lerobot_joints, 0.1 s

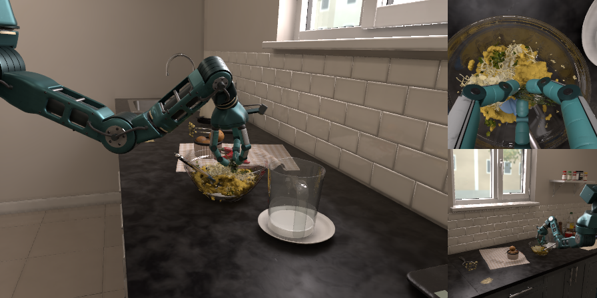R joints 68 60 71 44 -106 121, 370 -510 110, 10 -12 -99, -98 -18 -8, 18, tips 0 -14 151, 13 7 151, -21 12 153. Torso joints 594. Camera -404 -868 385, 86 43 -28, 46 -89 3
{"j1.pos": 68.3, "j2.pos": 59.7, "j3.pos": 71.2, "j4.pos": 44.2, "j5.pos": -106.5, "j6.pos": 121.2, "grip.pos": 12, "thumb_x.pos": 0.0, "thumb_y.pos": -13.7, "thumb_z.pos": 151.0, "index_x.pos": 12.9, "index_y.pos": 7.4, "index_z.pos": 151.2, "middle_x.pos": -20.5, "middle_y.pos": 11.9, "middle_z.pos": 153.2, "t1.pos": 594.3}

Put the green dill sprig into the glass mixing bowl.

{"j1.pos": 68.3, "j2.pos": 57.8, "j3.pos": 71.1, "j4.pos": 43.6, "j5.pos": -104.9, "j6.pos": 119.6, "grip.pos": 2, "thumb_x.pos": 0.0, "thumb_y.pos": -8.0, "thumb_z.pos": 148.6, "index_x.pos": 2.9, "index_y.pos": 3.4, "index_z.pos": 146.2, "middle_x.pos": -4.0, "middle_y.pos": 2.7, "middle_z.pos": 145.8, "t1.pos": 594.3}
